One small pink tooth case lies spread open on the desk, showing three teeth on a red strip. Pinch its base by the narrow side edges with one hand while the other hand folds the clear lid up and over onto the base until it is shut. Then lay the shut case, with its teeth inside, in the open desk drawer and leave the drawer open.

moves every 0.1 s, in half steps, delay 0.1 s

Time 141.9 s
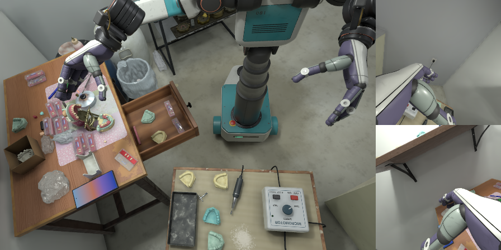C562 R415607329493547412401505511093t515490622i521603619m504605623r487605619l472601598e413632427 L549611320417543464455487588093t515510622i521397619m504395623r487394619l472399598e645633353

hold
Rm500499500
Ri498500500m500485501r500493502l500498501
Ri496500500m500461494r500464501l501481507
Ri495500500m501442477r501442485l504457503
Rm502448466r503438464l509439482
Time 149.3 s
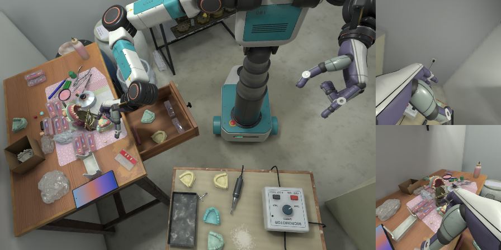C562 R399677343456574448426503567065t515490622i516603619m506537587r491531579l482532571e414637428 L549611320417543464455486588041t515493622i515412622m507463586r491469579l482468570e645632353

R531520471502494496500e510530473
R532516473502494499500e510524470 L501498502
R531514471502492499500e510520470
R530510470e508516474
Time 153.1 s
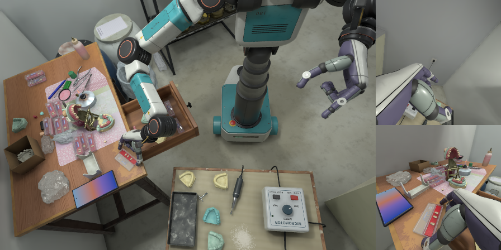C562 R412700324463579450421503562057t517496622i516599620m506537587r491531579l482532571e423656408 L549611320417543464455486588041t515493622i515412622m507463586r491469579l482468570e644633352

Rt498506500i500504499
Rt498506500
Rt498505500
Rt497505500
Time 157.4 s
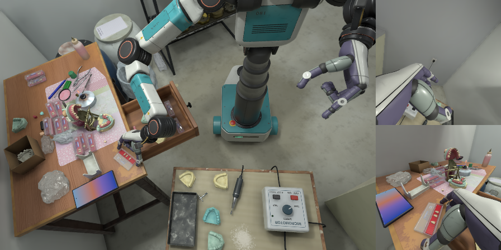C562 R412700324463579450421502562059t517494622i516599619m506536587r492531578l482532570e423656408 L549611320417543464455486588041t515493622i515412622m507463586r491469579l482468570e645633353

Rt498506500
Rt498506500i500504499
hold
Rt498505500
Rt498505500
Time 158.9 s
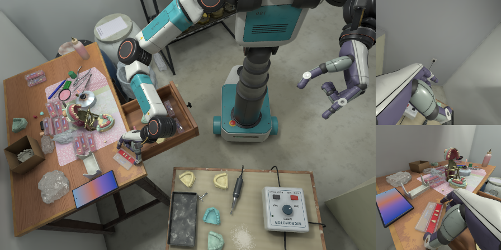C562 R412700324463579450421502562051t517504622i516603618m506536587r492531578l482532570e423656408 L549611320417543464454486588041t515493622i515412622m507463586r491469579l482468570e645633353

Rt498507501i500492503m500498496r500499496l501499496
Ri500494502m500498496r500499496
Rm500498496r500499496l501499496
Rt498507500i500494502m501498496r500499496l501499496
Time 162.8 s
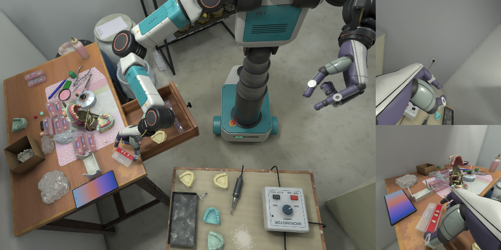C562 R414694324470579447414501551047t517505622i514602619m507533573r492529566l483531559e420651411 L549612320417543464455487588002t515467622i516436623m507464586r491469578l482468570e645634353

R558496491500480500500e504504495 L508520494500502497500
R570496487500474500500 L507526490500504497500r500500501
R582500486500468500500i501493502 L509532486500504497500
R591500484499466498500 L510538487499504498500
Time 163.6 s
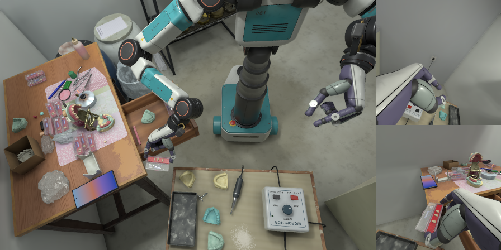C562 R450694317496579439400501508047t517505622i515601619m507533573r492529566l483531559e425658406 L553627315417546469460489591001t515467622i516437622m507464587r491469579l481467571e656642366

R601510484499464498500e524526479 L525564486499508496500
R599510485499462498500e524524479 L528570487500508493500
R596514485500462500500e526524478 L528576487500508493500
R596514485500462500500e528524477 L530578487500510493500
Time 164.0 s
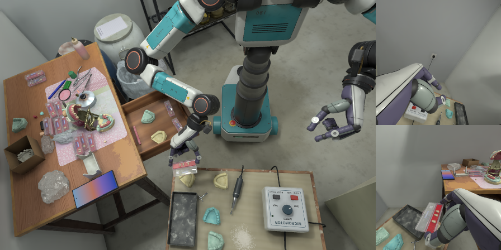C562 R473696313513579440402501480047t517505622i515601619m507533573r492529566l483531559e431664400 L559643311417550474466492594001t515467622i516437622m507464587r491469579l481467571e663644377

R599514485499464498500e529524475 L534582489500510493500
R599514488499464498500e531522474 L536584491500510493500
R598514491500462500500e531520474 L535582493498510494500
R600514492500462500500e531518474 L535582493498510494500
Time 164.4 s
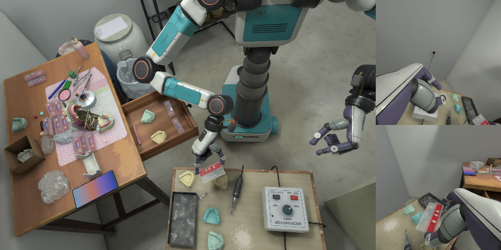C562 R495700310529579446411501454047t517505622i515601619m507533573r492529566l483531559e438669394 L566661309418554480473494596001t515467622i516437622m507464587r491469579l481467571e668644387

R601514494500464497500e534516475 L536580495500510493500
R599514495500464497500e535516473 L538580497500510493500
R599514498500462500500e535516473 L538580497500510493500
R600514500500462500500e535514471 L540582497500510493500
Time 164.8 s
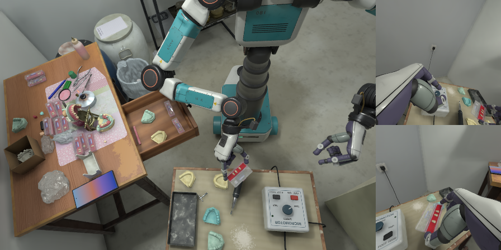C562 R518703309543579456428502431047t517505622i515601619m507533573r492529566l483531559e446673388 L574679308420558486480496598001t515467622i516437622m507464587r491469579l481467571e671643392

R601512501499464498500e537510469 L540580497498510491500
R601514504499464498500e540508470 L542580499498508491500
R599512505500462500500 L543578500500508493500
R599514505500462500500 L544578502500510493500
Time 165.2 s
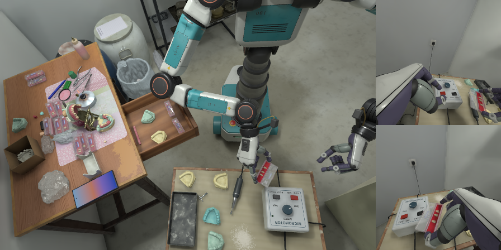C562 R541706310554579470450501414047t517505622i515601619m507533573r492529566l483531559e455675381 L583697308422562491487498599001t515467622i516437622m507464587r491469579l481467571e671644393

R600516507502464499500e546504468 L544574502498510494500
R597522509500464500500e547500467 L542572503498510494500
R595530506500464500500e551502469 L541570501500508493500
R592542503502468499500e557506472 L540564500500508493500
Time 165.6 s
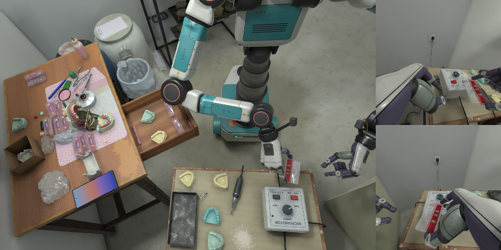C562 R563711311560579486475501403047t517505622i515601619m507533573r492529566l483531559e466676374 L593714308425566497495499600001t515467622i516437622m507464587r491469579l481467571e670642389

R586554500499476498500e563510480 L534560502501508494500
R573568497499484498500 L527556502501506494500
R554578495500492500500 L518554501499506496500
R534574495 L513550500499506496500
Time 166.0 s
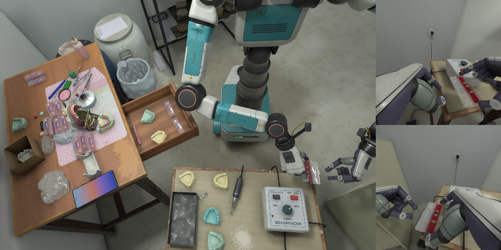C562 R579722311562579496491502400047t517505622i515601619m507533573r492529566l483531559e476678372 L599726308427569500500499600001t515467622i516437622m507464587r491469579l481467571e668641384

R516558495 L504544499499506496500
R505538496 L500538500499504496500
R500524497e508502501 L494534499499504496500
R500514497 L492526496
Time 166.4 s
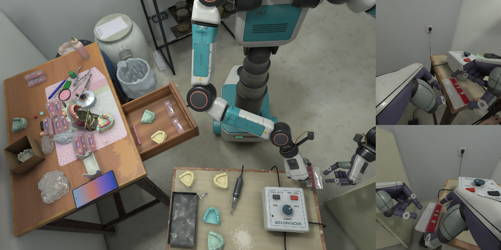C562 R584735310562579497492502400047t517505622i515601619m507533573r492529566l483531559e485682374 L601737308429571503504500600001t515467622i516437622m507464587r491469579l481467571e663647379

R502506499 L490518497500502497500
R498502501 L490512497
L493506498
L494504499
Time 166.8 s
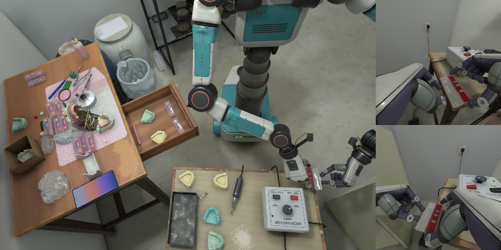C562 R584737310562579496492502400047t517505622i515601619m507533573r492529566l483531559e485682374 L599741307431572504506500600001t515467622i516437622m507464587r491469579l481467571e661649378

L497500500500502500500
R500500500
L500498500
hold
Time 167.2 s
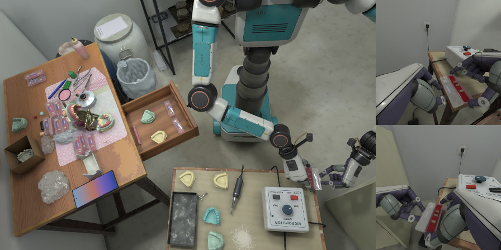C562 R584737310562579496492502400047t517505622i515601619m507533573r492529566l483531559e485682374 L599741307431572505507500600001t515467622i516437622m507464587r491469579l481467571e661649377

hold
hold
R502498499
hold
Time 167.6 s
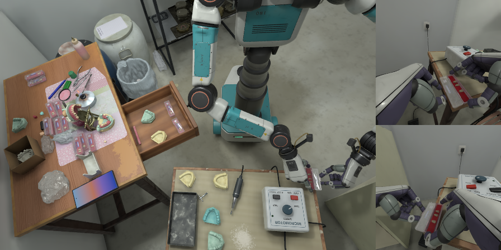C562 R584737310562579497492502400047t517505622i515601619m507533573r492529566l483531559e486682374 L599742307431572505507500600001t515467622i516437622m507464587r491469579l481467571e661649378

R502498499 L500500500
R499498498 L499500498
L497498500
hold
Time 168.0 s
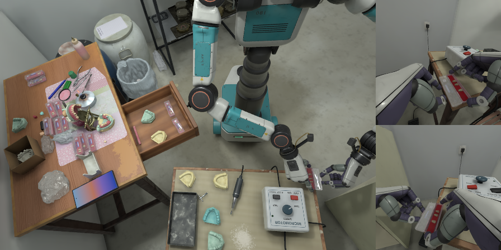C562 R585737310562579496492502400047t517505622i515601619m507533573r492529566l483531559e486682374 L599741308431572505507500600001t515467622i516437622m507464587r491469579l481467571e661649377

R498500501 L496496498500498500500
L492492496
R500504503 L494490499
R500506503 L496488501
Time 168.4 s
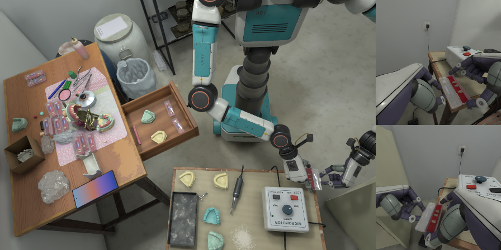C562 R584737309562579496492502400047t517506622i515602619m507533573r492529566l483531559e485682374 L598741307431572504506500600001t515467622i516437622m507464587r491469579l481467571e661649378

R501510504 L494488502
R499510506 L492490503
R499510506 L489492506
R496512505 L486492505
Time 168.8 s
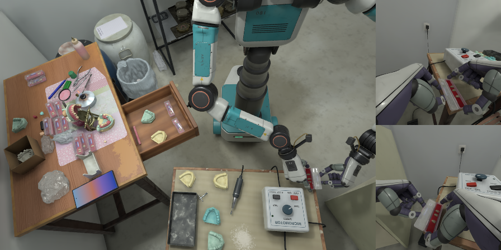C562 R584739310562579496492502400047t516506622i515601619m507533573r492529566l483531559e486683375 L596738307431572504506500600002t515467622i516437622m507464587r491469579l481467571e662648378

R495510504 L485490504
R496508501t500506500i500495502 L484490505
R498504501t500502500i500498501r500500499 L482490503
Rt500499500i500499500r501500500 L483492500
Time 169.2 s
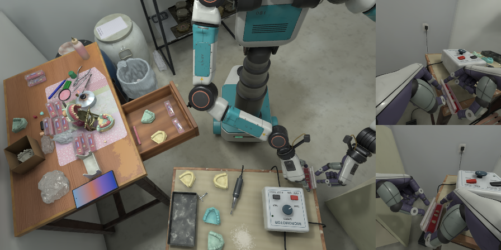C562 R583741311562579496492502400047t516506622i515601619m507533573r492529566l483531559e486683376 L593737308431572504506500600002t515467622i516437622m507464587r491469579l481467571e662649379

R500498500i500499500r499500500 L486494501
Rt500499500r499500500 L488496501
R499498496t500499500 L493498500
R501498494t500498500
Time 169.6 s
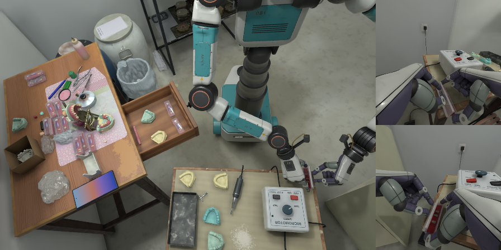C562 R583742311562579497492502400049t516503622i515602619m507533573r492529566l483531559e486683376 L590736308431572504506500600002t515467622i516437622m507464587r491469579l481467571e662650380

R501496494t500493500m500500503r500500502l500500502 L497500502
R498496494t499489500i500501500m500502508r500501506l500500506 L497500502
R498498494t499489500m500502510r500501506l500500505 L494502499
R500500497i500502499m500503508r499501506l500500506 L494504499
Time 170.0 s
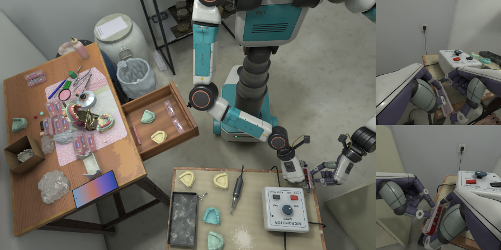C562 R583741309562579496492502400055t516497623i515601619m507533576r492529569l482530561e486683375 L589736309431572504506500600002t515467622i516437622m507464587r491469579l481467571e662650380

R502500499500498500500m500502506r499502506l500500505 L494506502
R502500499500496500500r500501503 L494506502
R500500500500492500500m500501503r500501503l500501502 L493506500
R500500503500490500500t500501500i500499501l500502503 L493506500
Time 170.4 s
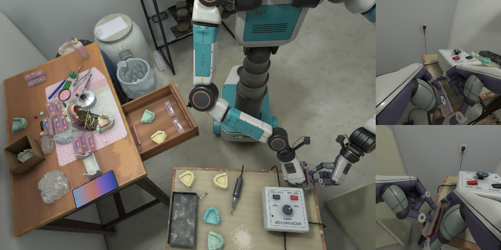C562 R584741309562579498495502400064t515490622i515603619m507536585r492531576l482530568e486682374 L588737309431572504506500600002t515467622i516437622m507464587r491469579l481467571e661652380

R498500504t500504499i500496501l500502503 L493502500
R499500506500496500500t500505500 L494498499
R502500506t500504500i500497501 L493496500
Rt500505500 L491498502
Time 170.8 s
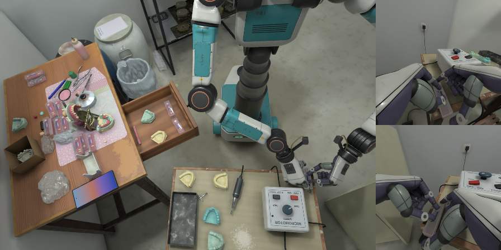C562 R583742310562579501499502400060t515494622i515600619m507537587r491531578l482532570e485681373 L587738308431572504506500600002t515467622i516437622m507464587r491469579l481467571e660653380

R502500503 L492500503
Rt500504500i500497501 L496500501
Rt500505500i500496501 L497504500
Rt499501500i500499500 L497506500
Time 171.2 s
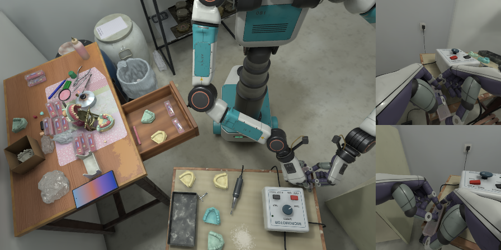C562 R584742310562579501499502400055t515498622i515599620m507537587r491531578l482532570e485681373 L585738309431572504506500600002t515467622i516437622m507464587r491469579l481467571e660654380

Rt500506500i500496501m500499499r500500498l501500499 L498504501
Rt500508501i500493502m500498496r500499496l501499496
Rl502499496
Rm500498496r500499496l502499496
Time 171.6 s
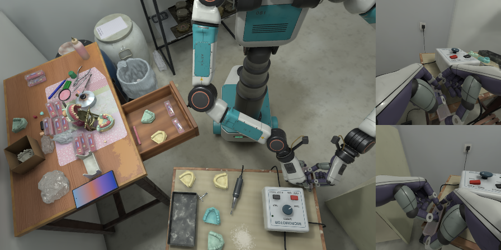C562 R584742310562579501499502400052t515500622i515598620m507536586r491531577l482532569e485681373 L585739309431572504506500600001t516467622i516437622m507464587r491469579l481467571e660655380

R498498501t501508501m500498496r500499496l501499496
Rt501509500m500498496r500499496l501499496 L498506501
R500500500m500499496r500499496 L497512500t498501500
Rm500499496r500499496l501500497 L497518500500500500500
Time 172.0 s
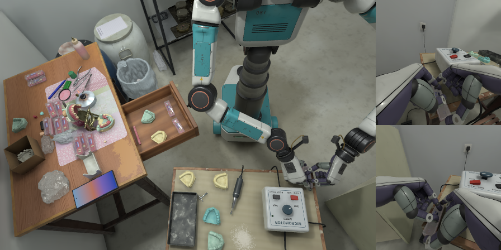C562 R584741310562579501499502400051t515499622i515597620m507533580r492530573l483530563e485681373 L585739309430572504506500600001t517467622i516437622m507464587r491469579l481467571e660655381

L496524501
Rm500499496r500499496 L497528502t494502501
R499500498 L496532505t493502501
Lt492501501i499495501
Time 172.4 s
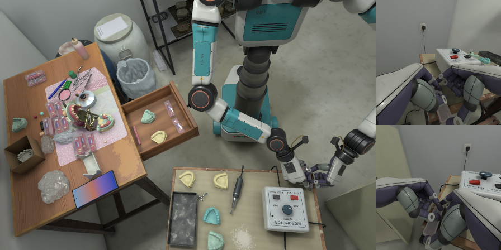C562 R584741310562579501499501400050t515500622i515597620m507532575r492529569l484530560e485681373 L584739308429571503506501600000t520467621i517441622m507464587r491469579l481467571e658656380

R502500499m500501498r500500497l500501500 Lt490501501i498494501
R504500499 L502532509t489501501i497493501
Lt488501501i497492501
Li497492501
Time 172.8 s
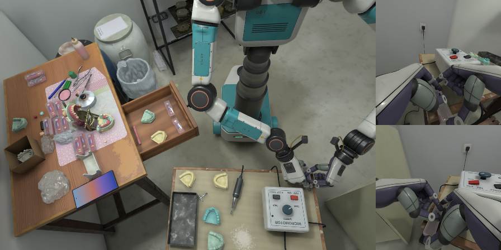C562 R583741310562579501499501400050t514500622i515597620m507533573r492528567l483531559e485681373 L584739308429570503506502600000t520467622i517441622m507464587r491469579l481467571e658656379

L502524506t487502500i497492501
L503516508t485503500i496491501
L504508505
Rt503508501r500501498 L504502505t485505500
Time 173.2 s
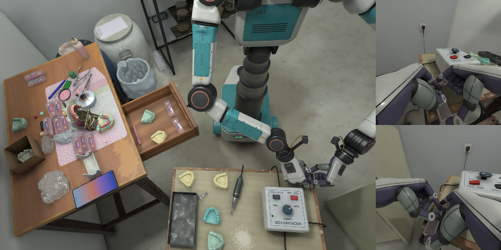C562 R584742310562579501499502400050t514500622i515597620m507533573r492528567l483531559e485681373 L584739308430571504506501600000t518465622i516437622m507464587r491469579l481467571e659655380

R499500498 L507496502t489504500i498495500
L507492502t498497499i501507499m500500499r500500498l501500499
L506496501t503489496i502516497m500501496r500501496l501501497
L503498500t507480492i504525494m500502496l502501496
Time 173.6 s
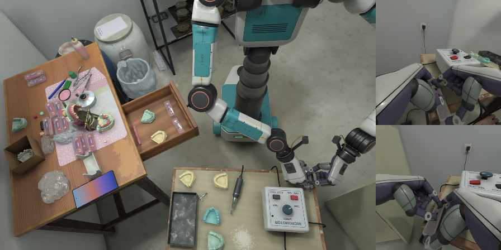C562 R584742310562579501499502400051t516499622i515597621m507533573r492529566l483531559e485681373 L585738309430572504506500600000t511464621i515434623m507464587r491469578l482467570e660654380

Lt506474486i505529489m500502496r500501496l502501496
Lt501508503i499493502m500499502r500499502l500499503
Rt499509500r499500498 L500498500t500510503i498489502l500499502
Lt500510503
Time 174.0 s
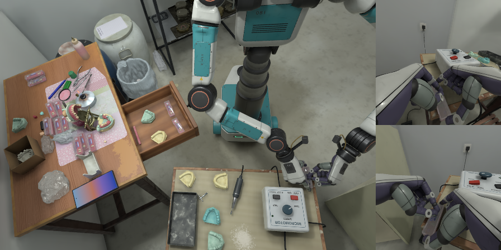C562 R583742310562579501499502400051t517499622i515597621m507533573r492529566l483531559e485681373 L585738309430572504506500600000t515459620i517446621m507464585r491469576l482468568e660654381

R501500502 Li499494501l500500502
Li500499500
L496502501t501501500
L493504500
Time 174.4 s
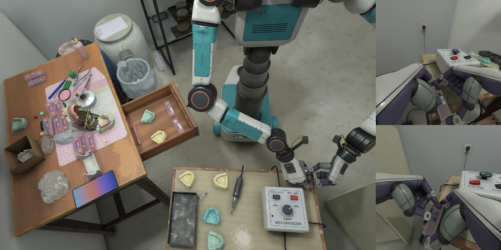C562 R584742310562579501499502400050t516500622i515597620m507533573r492529566l483531559e485681373 L586738309430572504505500600002t514467622i516437622m507463587r491468578l482468570e660654381

L493504500
L496506501
L500512503
L502516503
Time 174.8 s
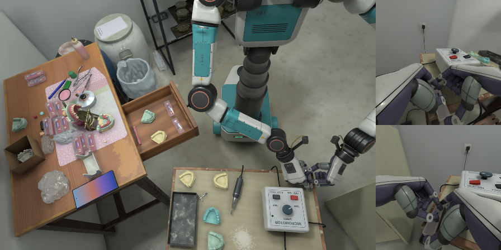C562 R584742310562579501499502400050t515500622i515597620m507533573r492529566l483531559e485681373 L584739309430572504506500600002t516467621i516438622m507463587r491468578l482468570e659655380

L504522505
L505528506t496501501
L506534508t495500501i499498500
L506536511t493500501
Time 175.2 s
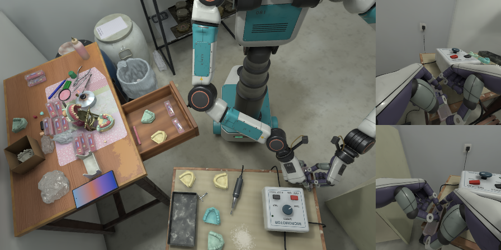C562 R584742310562579501499501400050t515500622i515598620m507533573r492529566l483531559e485681373 L585739308429571503506501600001t520467621i517439622m507463587r491468578l482468570e659656380

Lt491501501
Lt489502501i497495501
R502498499 Lt488503501
R502500499t502507501 L507534512t487504501i497495500
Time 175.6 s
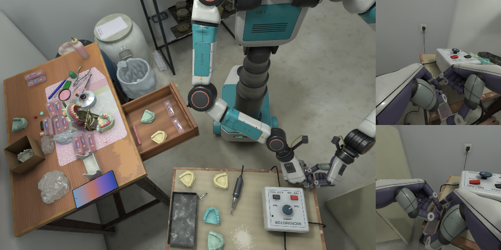C562 R584742311562579501499501400050t515501622i515598620m507533573r492529566l483531559e485681373 L585740308429570502506503600000t521465622i517439622m507463587r491468578l482468570e659657381

L506534511t486504501
Lt485505501i497495500
R500500497 L506536511t484506500i497497500
L507540512t483506500i497499500
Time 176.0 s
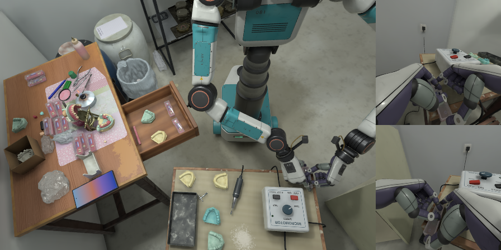C562 R584741310562579501499501400050t515501622i515598620m507533573r492529566l483531559e485681373 L585740308429570503506502600000t520464622i517439621m507463587r491468578l482468570e659656380

L508544514t481507500i497501500
Li498502500
R502500499 Lt480506500i498503499
Lt479506500i499504499
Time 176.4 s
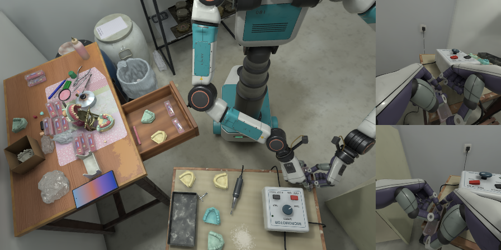C562 R584741310562579501499501400050t515500622i515598620m507533573r492529566l483531559e485681373 L585739308428569502506503600000t520466622i516440621m507463587r491468578l482468570e658656380

Lt478506499i499505498
L508546517t477507499i499506498
L505548516t476507499i499507498
L503552518t475507499i500507498
L503552518t474507499i500507498
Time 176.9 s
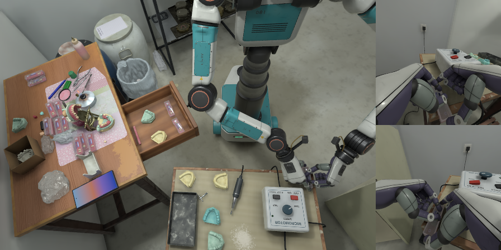C562 R584741310562579501499501400050t515500622i515598620m507533573r492529566l483531559e485681373 L585740308428569502505502600000t520467621i517444620m507463587r491468578l482468570e658657380

Rt503508500i499494501 L502552519t473506499i500507498
Lt472507498
Lt470507499
Lt469508499
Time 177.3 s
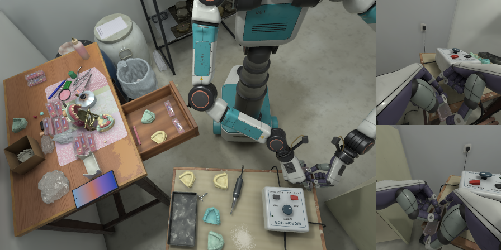C562 R584741310562579501499501400050t515500622i514598620m507533573r492529566l483531559e485681373 L585740308428569503505502600000t521466621i518449619m507463587r491468578l482468570e658657380

L502550516t469509499
Rt504511501i501491502m500500499l501500500 L501544514t467518498i497493502
Rt504512501i501489502m500500498r500500497 L500530510t467525497i496485503
R499500498t503512501l501500499 L500514507t466532497i494477504
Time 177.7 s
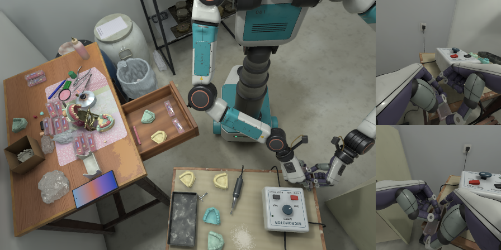C562 R584742310562579501499501400050t515501622i515598620m507533572r492529566l483531558e485682374 L585740309428570503506501600000t520464620i517449619m507463587r491468578l482468570e658656380

R500500497t502513500i500488502r500500497 L504500505t467535496i495475503
R502500499t502514500m500500499 L508494504t469533493i498485501
L509496506t476528492i500492500
L512492506t483520493i501493500
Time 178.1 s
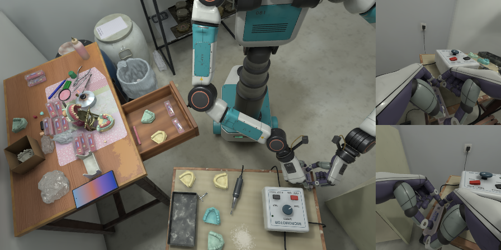C562 R584741310562579501500501400050t515500622i515597620m507533571r492529564l483531557e485682373 L585736308430571504505499600034t498494620i514427623m507463587r491468578l482468570e660653380

L518476507t491510495i501493500
R498500501e496494495 L519456508t512493504
R497494502 L526444515t522483507i500501500
R497488502t499514500 L530442520t521482505
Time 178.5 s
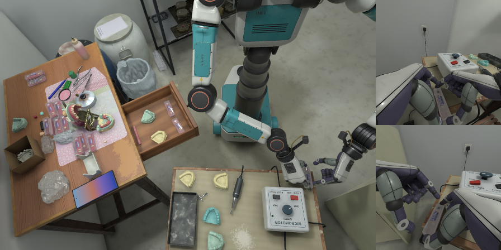C562 R584741310562579501499502400049t517500622i514597620m507533570r492529564l483531557e485681373 L589730310431572504505500600043t495500619i515420623m507463587r491468578l482468570e664649382

R495478504 L527448520t515486501
R495474504 L522460519
R497478502 L515474514
R500486503 L509486508
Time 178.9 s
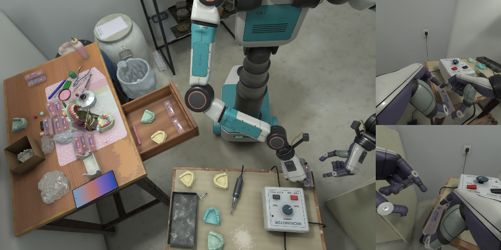C562 R583737311562579501499502400049t516501622i514597620m507533570r492529564l483531557e482680372 L594720314431572504505500600025t514483622i515422623m507463587r491468578l482468570e670639386

R498492501
R498498501
hold
hold
hold
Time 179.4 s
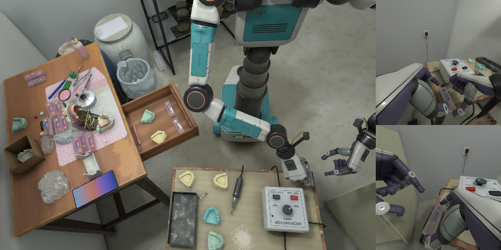C562 R583735311562579501499502400049t516501622i514597620m507533570r492529564l483531557e481680372 L595718314430572504506500600024t515482622i515422623m507463587r491468578l482468570e671637387

Rt499514500i502489502
L500500500
hold
L500500500
hold
